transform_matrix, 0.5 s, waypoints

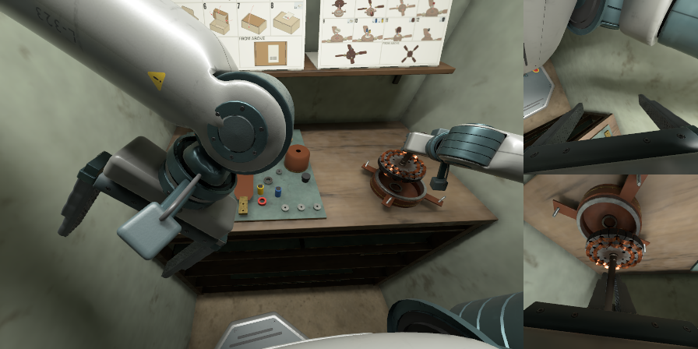R 503 -580 167, 64 -46 -62, 59 81 0, 17. L 277 146 290, 2 71 -70, 30 67 68, 128. Base. Camera 134 -21 555, 67 -13 -73, -19 -98 0
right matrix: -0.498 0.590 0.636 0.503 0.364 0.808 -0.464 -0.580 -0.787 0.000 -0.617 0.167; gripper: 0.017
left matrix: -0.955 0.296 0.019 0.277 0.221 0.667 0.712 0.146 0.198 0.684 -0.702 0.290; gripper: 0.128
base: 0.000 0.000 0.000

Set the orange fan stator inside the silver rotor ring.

right matrix: -0.496 0.592 0.635 0.476 0.361 0.806 -0.469 -0.590 -0.790 -0.003 -0.613 0.137; gripper: 0.000
left matrix: -0.955 0.296 0.020 0.276 0.221 0.667 0.711 0.147 0.197 0.684 -0.703 0.290
